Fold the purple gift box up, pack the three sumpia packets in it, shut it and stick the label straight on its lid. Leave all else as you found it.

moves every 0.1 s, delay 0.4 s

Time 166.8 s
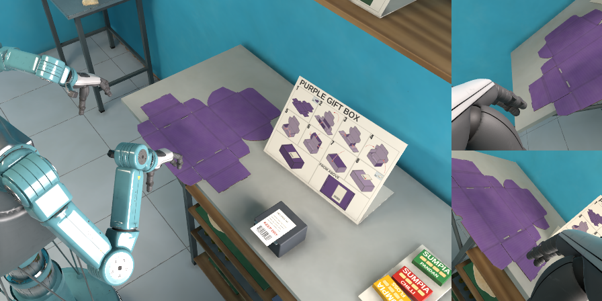C548 R447783481500600500562500579096t515488623i521606624m504606625e422777404 L386771550500600500438500421096t515512623i521394624m504394625e306735564

hold
B504501497
B514504488
B527507475
B539509464
B549511456
B556512451
B559513448
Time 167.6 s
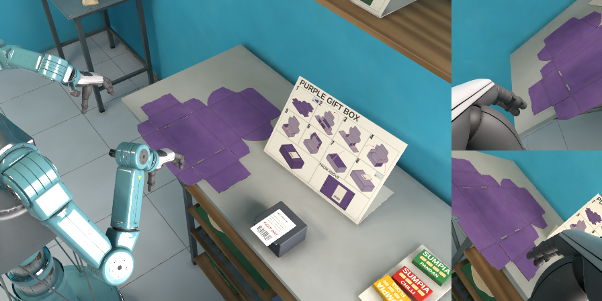C548 R449783482500600500564500577096t515488623i521606624m504606625e422777405 L390770552500600500436500423096t515512623i521394624m504394625e309735567

B558513448
B553512451
B546510457
B537508466
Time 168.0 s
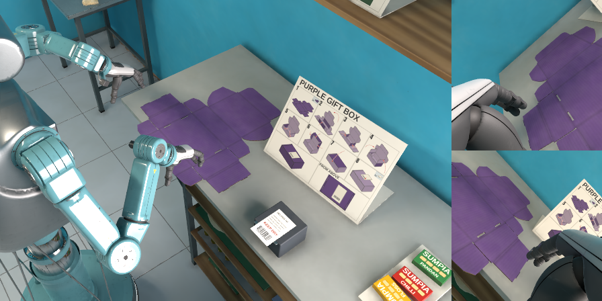C548 R464783486500600500574500567096t515488623i521606624m504606625e426777412 L415771564500600500426500433096t515512623i521394624m504394625e334735587

B525506477
B512503489
hold
hold
